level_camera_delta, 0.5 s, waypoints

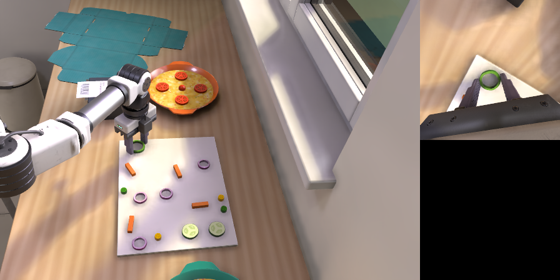R -131 792 738, -1 100 -2, 60 2 80, 45. Base. Camera 815, 7 71 70, 100 -10 0

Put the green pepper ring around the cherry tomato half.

R511456526501500499499 B500500500
